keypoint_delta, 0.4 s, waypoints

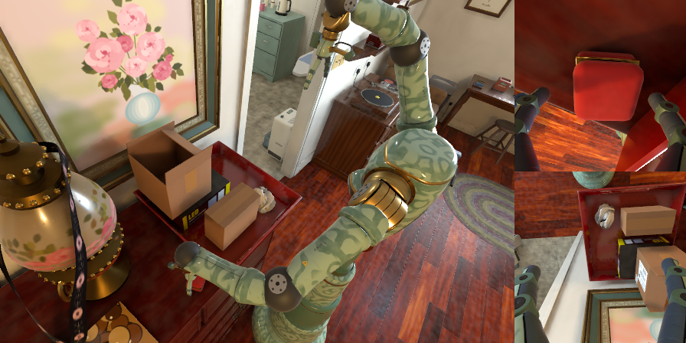R 184 283 603, 0 100 0, -63 0 -77, 83, tips 0 -50 96, 0 49 97. L -85 799 301, 4 100 4, 18 -5 98, 71, tips 0 41 97, 0 -41 97. Camera 842, 9 72 69, 99 -13 0

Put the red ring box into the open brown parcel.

R500499501 L501512500498502490502500510t500499500i500502501
